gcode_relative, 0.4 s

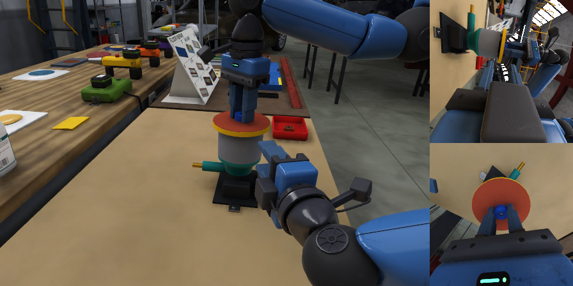R 511 -56 187, 0 0 -100, 87 -49 0, 27. L 423 78 168, 55 -83 0, 0 0 100, 34. Base. Camera 336 523 416, 34 -83 -44, -92 -39 1

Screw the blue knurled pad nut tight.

T1 G91 G1 X0.8 Y-0.4 Z0.0 A0.0 B0.0 C-17.0 S41.8
